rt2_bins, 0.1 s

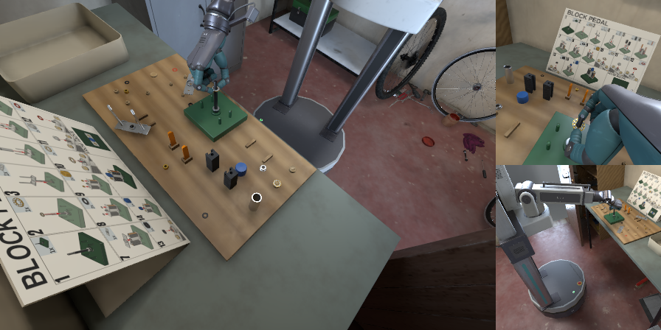R 644 -132 913, 9 39 -92, 98 -19 1, 2, tips 17 31 104, 18 63 104, 7 34 80, -8 30 72, -17 32 65. Base. Camera 989 154 1325, -46 -21 -86, -57 82 11

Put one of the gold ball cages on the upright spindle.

0 128 128 125 128 128 128 255 128 128 128 128 128 128 128 128 128 128 128 128 128 128 128 128 128 128
